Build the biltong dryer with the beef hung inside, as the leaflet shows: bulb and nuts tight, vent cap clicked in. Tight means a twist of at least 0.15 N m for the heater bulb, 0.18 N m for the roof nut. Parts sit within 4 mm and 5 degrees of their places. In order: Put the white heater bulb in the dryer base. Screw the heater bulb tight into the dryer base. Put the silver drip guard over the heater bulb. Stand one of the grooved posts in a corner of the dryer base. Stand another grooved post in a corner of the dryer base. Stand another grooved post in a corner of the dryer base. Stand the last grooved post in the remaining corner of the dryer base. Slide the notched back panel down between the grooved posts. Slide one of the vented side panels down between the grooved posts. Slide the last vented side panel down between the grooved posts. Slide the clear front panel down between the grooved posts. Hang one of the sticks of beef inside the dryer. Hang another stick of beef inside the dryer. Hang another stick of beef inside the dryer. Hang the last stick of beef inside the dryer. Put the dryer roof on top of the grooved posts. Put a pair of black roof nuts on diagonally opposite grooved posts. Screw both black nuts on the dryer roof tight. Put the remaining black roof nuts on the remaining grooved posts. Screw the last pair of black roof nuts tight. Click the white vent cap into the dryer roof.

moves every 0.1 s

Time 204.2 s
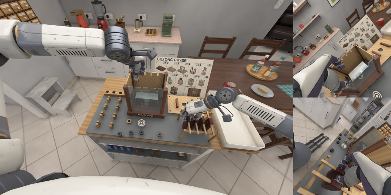C549 R558637327500600500401500511022t515528624i524565625m506565625r490540566l478539560e629578263 L487584357503600501467502406039t515480624i523427626m506427625r490460566l478461559e400526312 E506550

L440495514500518501500
L439497515500519501500e454514465
L442496514500519501500
L442495514500519501500
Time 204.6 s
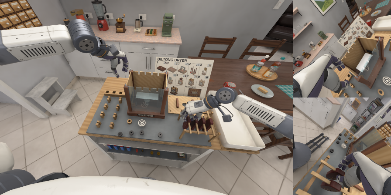C549 R558637327500600500401500511022t515528624i524565625m506565625r490540566l478539560e629578262 L465582363502600500445501416039t515480624i523427626m506427625r490460566l478461559e382532299 E506550

L444496513500518501500
L447497513500517501500
L459498511500514501500
L472499507500510501500
